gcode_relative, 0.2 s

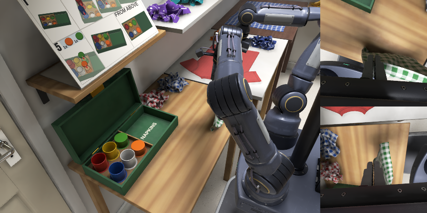R 343 -265 229, 21 0 -98, -98 -1 -21, 2. L 341 -36 228, 20 0 -98, 26 -96 6, 3. Base. Camera 93 744 802, 42 -65 -64, -87 -49 -8

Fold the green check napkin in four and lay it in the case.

T1 G91 G1 X-18.8 Y-0.5 Z20.7 A0.1 B-1.0 C0.0 S4.9
T2 G91 G1 X-17.9 Y-0.2 Z20.8 A0.2 B-1.2 C0.0 S5.8
